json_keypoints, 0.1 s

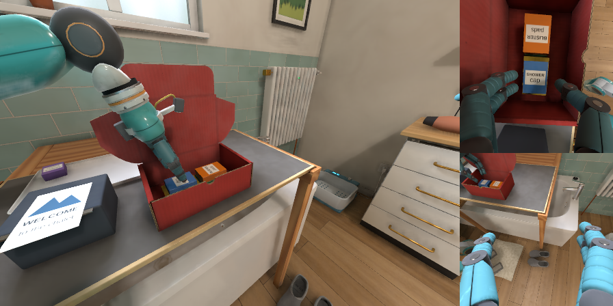R 483 -398 236, 45 63 -63, 82 -58 0, 126, tips 0 -75 146, 12 74 147, -12 74 147. L 481 148 94, 20 -25 -95, -77 -63 0, 57, tips 0 38 145, 12 -36 146, -12 -37 146. Base. Head 4 27. Camera 199 6 280, 89 6 -46, 7 -100 0
{"right": {"points": [428.5, -474.1, 311.1, 423.0, -355.7, 235.8, 542.1, -440.4, 235.8], "thumb": [0.0, -75.0, 145.6], "index": [11.5, 73.7, 146.7], "middle": [-11.5, 73.7, 146.7]}, "left": {"points": [456.7, 178.1, 207.9, 451.0, 123.8, 94.3, 510.7, 172.7, 94.2], "thumb": [0.0, 37.8, 145.1], "index": [11.5, -36.4, 146.3], "middle": [-11.5, -36.6, 146.4]}, "base": [0.0, 0.0, 0.000], "head": [0.068, 0.476]}

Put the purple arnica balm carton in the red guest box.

{"right": {"points": [428.2, -473.8, 311.0, 422.7, -355.4, 235.6, 541.8, -440.1, 235.6], "thumb": [0.0, -74.9, 145.6], "index": [11.5, 73.6, 146.8], "middle": [-11.5, 73.6, 146.8]}, "left": {"points": [425.6, 194.4, 236.0, 429.7, 133.5, 125.7, 485.6, 187.0, 125.3], "thumb": [0.0, 37.2, 145.2], "index": [11.5, -36.7, 146.4], "middle": [-11.5, -37.3, 146.4]}}
